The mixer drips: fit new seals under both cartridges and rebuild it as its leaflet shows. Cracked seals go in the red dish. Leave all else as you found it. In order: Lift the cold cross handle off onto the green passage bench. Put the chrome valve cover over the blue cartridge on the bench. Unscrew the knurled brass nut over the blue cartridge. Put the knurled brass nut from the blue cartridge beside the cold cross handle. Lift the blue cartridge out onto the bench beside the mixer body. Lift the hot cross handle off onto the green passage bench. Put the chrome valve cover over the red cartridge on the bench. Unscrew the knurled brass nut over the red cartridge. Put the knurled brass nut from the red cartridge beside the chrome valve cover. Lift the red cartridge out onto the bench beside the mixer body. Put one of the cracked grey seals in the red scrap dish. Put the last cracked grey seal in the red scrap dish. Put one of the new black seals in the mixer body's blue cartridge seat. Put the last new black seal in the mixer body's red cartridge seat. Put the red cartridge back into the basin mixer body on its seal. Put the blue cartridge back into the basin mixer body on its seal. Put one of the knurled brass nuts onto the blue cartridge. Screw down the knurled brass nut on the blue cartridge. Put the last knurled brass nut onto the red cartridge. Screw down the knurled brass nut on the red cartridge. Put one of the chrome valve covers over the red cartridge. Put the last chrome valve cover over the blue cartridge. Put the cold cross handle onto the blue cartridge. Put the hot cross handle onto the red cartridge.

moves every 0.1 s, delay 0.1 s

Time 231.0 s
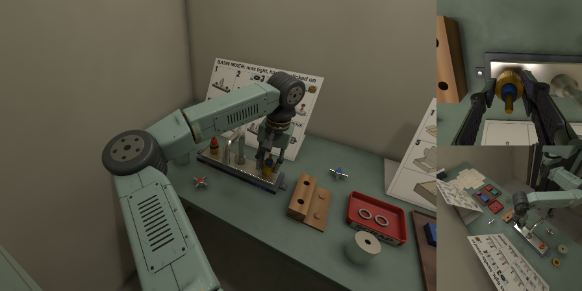C539 R540613363500600500414500552040e463567319 E531540

R500500500
hold
hold
R499500499500500500514
R499500499500500500512
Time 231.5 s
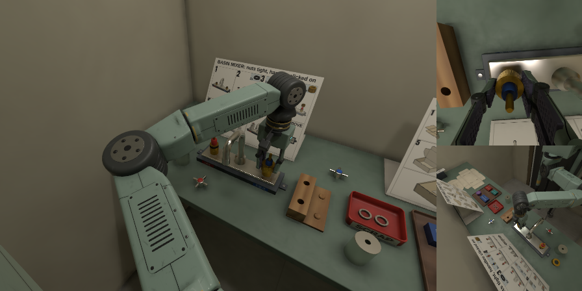C539 R541613363500600500419500558039e463568320 E531540

R500500500
hold
hold
hold
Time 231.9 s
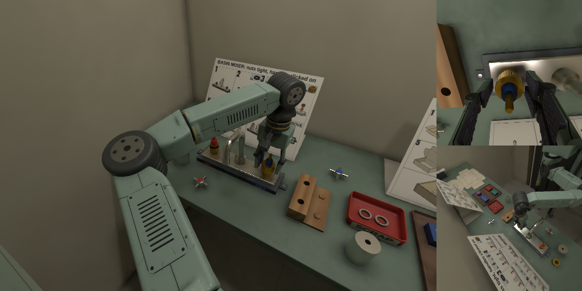C539 R540613363500600500419500558051e463568320 E531540

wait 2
R500500500500485500500
R500500500500469500500
R500500500500461500500
R500500500500464500500
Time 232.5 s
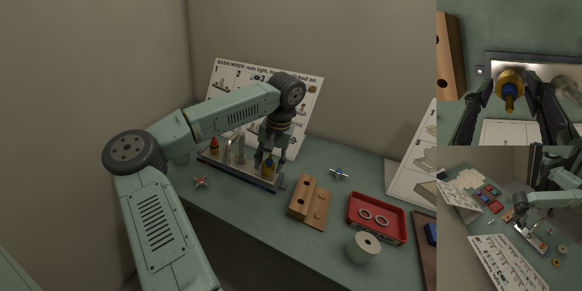C539 R541613363500600500408500540051e463567319 E531540

R499500500500477500500
hold
hold
R501500500500501500474
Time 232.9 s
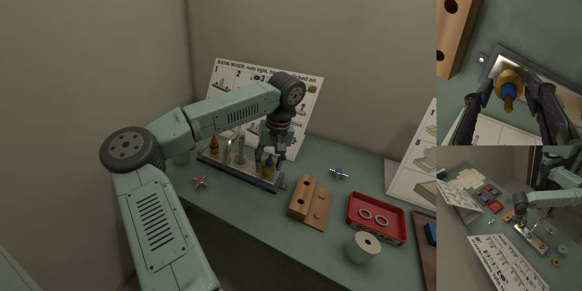C539 R540613363500600500400500506051e463565319 E531540

hold
hold
hold
hold
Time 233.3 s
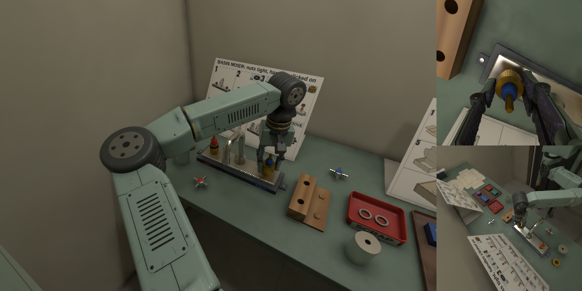C539 R540613363500600500400500507040e463565319 E531540

hold
R500500500500502500500
R500500500500512500500
R500500500499524500500
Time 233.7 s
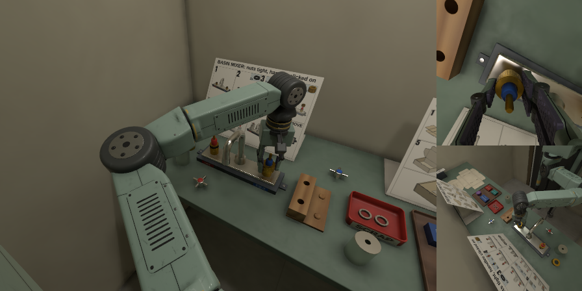C539 R540613363500600500400500507039e463565319 E531540

R500500499499530500500
R499500499500529500500
R500500500501525500500
R500500501500521500500
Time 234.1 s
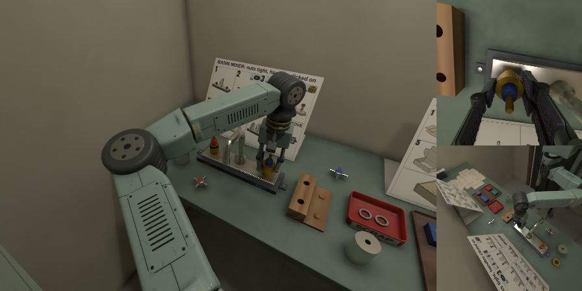C539 R540613363500600500409500541039e463567319 E531540

R500500501500513500500
R500500500
hold
hold
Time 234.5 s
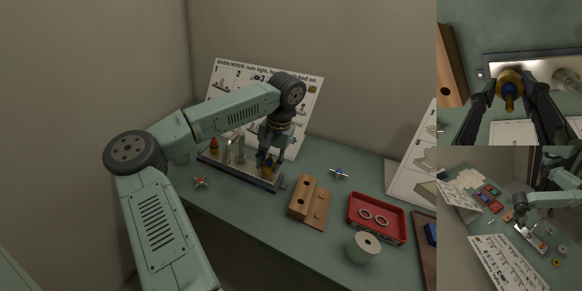C539 R540613363500600500419500558039e463568320 E531540

R499500500500501500514
R499500500500501500512
hold
hold
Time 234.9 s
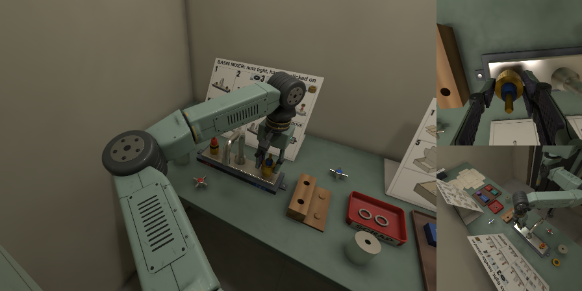C539 R540613363500600500419500559046e463568319 E531540

hold
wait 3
R501495500
R500488500500499500504
R500478500
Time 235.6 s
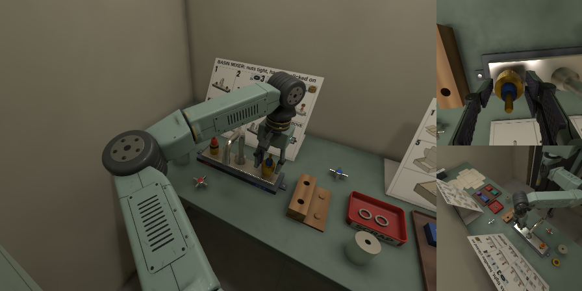C539 R540612363500600500419500559051e463567319 E531540

R499470500500498500500e503474496
R495459502500495500500e503462492
R490452506500491500500e503463490
R487449508500488500500
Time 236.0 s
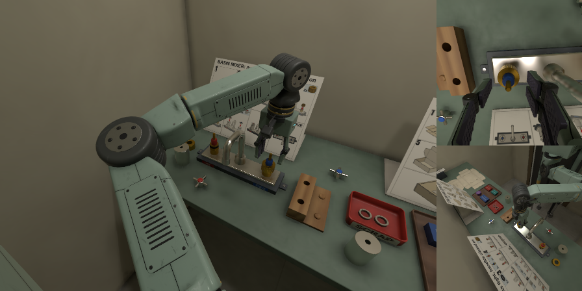C539 R540600364500600500417500556055e464557318 E531540

R484448511499487500500
R476456515500488500500
R467468520500488500500
R458484526500487500500
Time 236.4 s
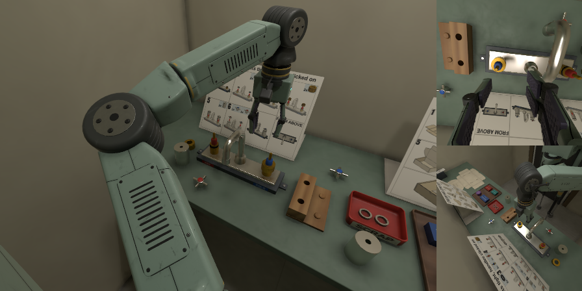C539 R533579368500600500409500540055e466546314 E531540

R454497529500487500500
R452506530500488501500
R452510529500488501500
R455519528500488501500
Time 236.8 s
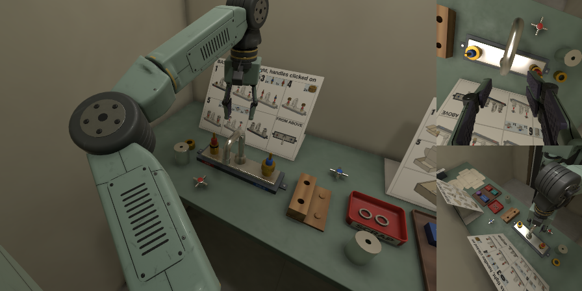C539 R514575380501600500403501523055e463546312 E531540

R458528526501487500500
R461535525501487501500
R461537524501487501500
R465538522501488501500
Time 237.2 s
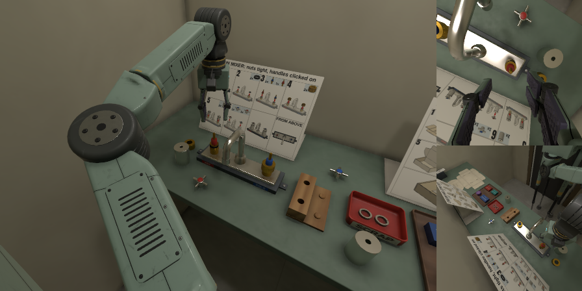C539 R496585391500600500400500505055e460551313 E531540

R467538520501489500500
R472536518501490500500
R474535517500490500500
R478531514500491501500
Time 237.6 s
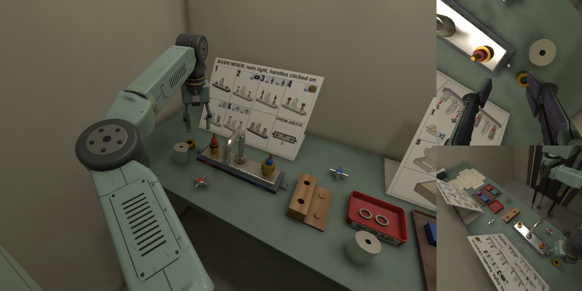C539 R483601399501600500401501489055e458559314 E531540

R482527512501492501500
R487520509501494501500
R491513506
R495507503
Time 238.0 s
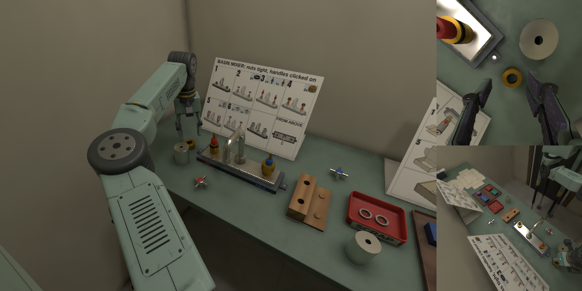C539 R475612404500600500403500477055e459565316 E531540

R498502501500499500500
hold
hold
R501501500501499500500
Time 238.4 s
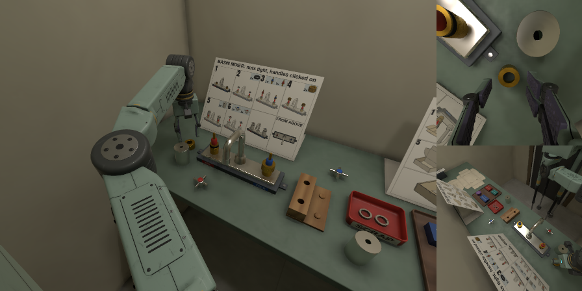C539 R473614405500600500403500476055e459565317 E531540

R500502500501497500500
R500504500500494500500
R500505500500491500500
R500506500500490500500
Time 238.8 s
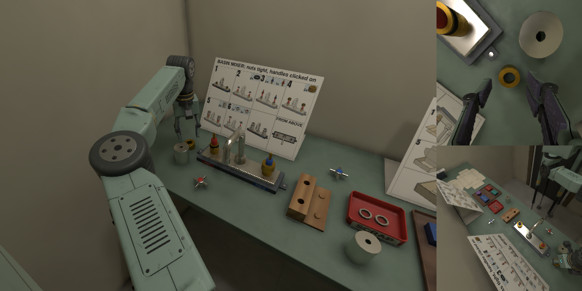C539 R473614405500600500404500471055e459566317 E531540

R500508500500491500500
R500515500500494500500
R500522500
R500520500
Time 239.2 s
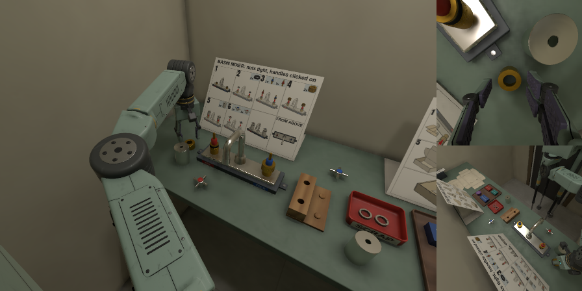C539 R474618405500600500408500460055e458568316 E531540

R501515500
R500507500
hold
hold
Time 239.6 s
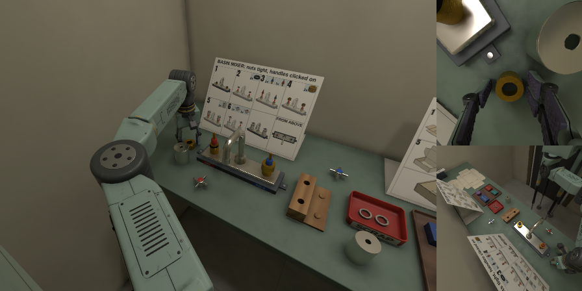C539 R474625405500600500409500460055e457571316 E531540

R500500500500500500470
hold
hold
hold
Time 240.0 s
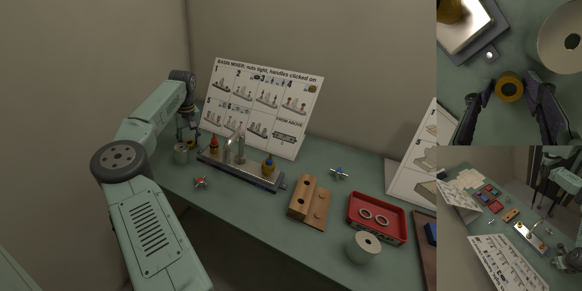C539 R473625405500600500409500460047e457571316 E531540

hold
hold
hold
hold
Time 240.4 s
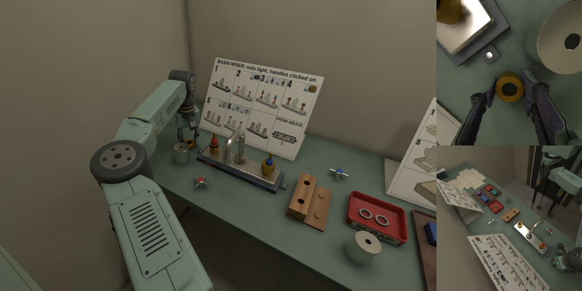C539 R473625405500600500409500460039e457571316 E531540

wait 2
R500494500
R500487500
R501478500500498500500
R501473500500493500500
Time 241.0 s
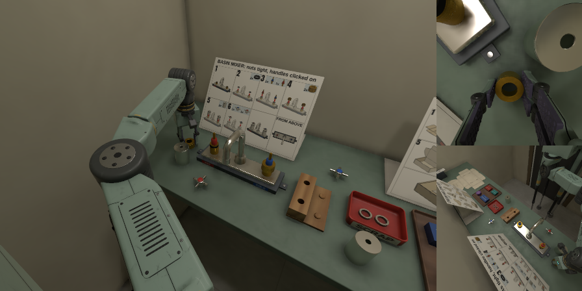C539 R473622405500600500409500460039e457570316 E531540

R502476499500476500500
R503481498500459500500
R505485496499448500500
R507485496500445500500
